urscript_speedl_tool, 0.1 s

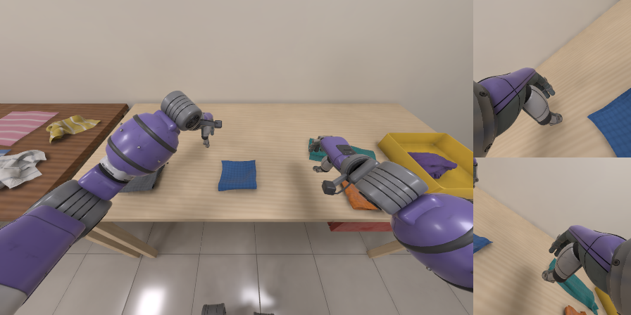R 242 363 323, -1 90 45, 0 -45 90, 44, tips 15 17 124, 21 76 125, 4 76 125, -12 77 122. L -102 385 444, 0 100 9, -8 9 -99, 46, tips 14 -16 125, 21 -77 126, 4 -78 125, -13 -77 122. Base. Head 0 48. Camera 1291, 0 74 67, 100 0 0

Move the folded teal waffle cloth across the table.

speedl(in_tool([0.000, 0.000, 0.000, 0.00, 0.00, 0.00]), a=5) # right
rq_move(139) # right
set_thumb([0.000, 0.000, 0.000]) # right
set_index([0.000, 0.000, 0.000]) # right
set_middle([0.000, 0.000, 0.000]) # right
set_ring([0.000, 0.000, 0.000]) # right
speedl(in_tool([0.000, 0.000, 0.000, 0.00, 0.00, 0.00]), a=5) # left
rq_move(133) # left
set_thumb([0.000, 0.000, 0.000]) # left
set_index([0.000, 0.000, 0.000]) # left
set_middle([0.000, 0.000, 0.000]) # left
set_ring([0.000, 0.000, 0.000]) # left
set_base([0.022, -0.174, 0.01])
set_head([0.00, 0.00])
